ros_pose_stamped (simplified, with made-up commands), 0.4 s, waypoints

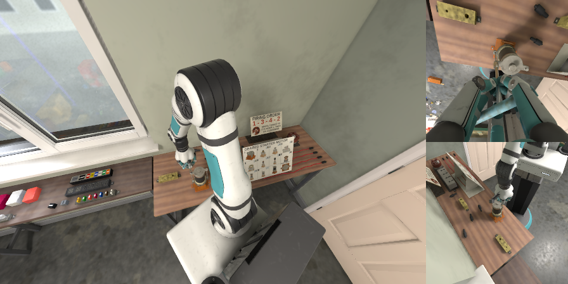R 413 -34 296, -10 -2 -99, -92 -39 10, 1, tips 0 -10 147, 12 -4 148, 7 7 147, -2 6 148, -6 -2 148. Base. Camera 1 137 1008, 49 -42 -76, -65 -76 0
pose: {position: {x: 0.4130, y: -0.0337, z: 0.2963}, orientation: {x: 0.832, y: -0.552, z: -0.037, w: 0.038}}
gripper: {position: 0.0012}
thumb: {thumb_x: 0.0000, thumb_y: -0.0095, thumb_z: 0.1465}
index: {index_x: 0.0116, index_y: -0.0041, index_z: 0.1481}
middle: {middle_x: 0.0066, middle_y: 0.0070, middle_z: 0.1474}
ring: {ring_x: -0.0023, ring_y: 0.0062, ring_z: 0.1477}
little: {little_x: -0.0063, little_y: -0.0020, little_z: 0.1483}
base: {forward: 0.0000, left: 0.0000, turn_left: 0.000}

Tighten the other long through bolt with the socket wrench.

pose: {position: {x: 0.4141, y: -0.0335, z: 0.3069}, orientation: {x: 0.783, y: -0.620, z: -0.046, w: 0.022}}
gripper: {position: 0.0288}
thumb: {thumb_x: 0.0050, thumb_y: 0.0144, thumb_z: 0.1295}
index: {index_x: -0.0136, index_y: 0.0049, index_z: 0.1310}
middle: {middle_x: -0.0164, middle_y: -0.0159, middle_z: 0.1213}
ring: {ring_x: 0.0157, ring_y: -0.0248, ring_z: 0.1177}
little: {little_x: 0.0239, little_y: 0.0071, little_z: 0.1233}
base: {forward: 0.0001, left: -0.0001, turn_left: 0.000}
